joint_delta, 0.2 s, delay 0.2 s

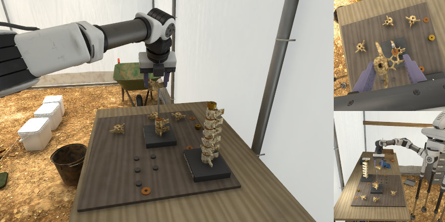R joints 79 106 -86 86 -53 75 -47, 761 -226 264, 28 38 -88, 81 -59 -1, 55. Torso joints 680. Base. Camera 293 -732 502, 64 62 -45, 70 -72 0

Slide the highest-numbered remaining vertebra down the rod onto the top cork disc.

R460504499451499513492490 B500500500
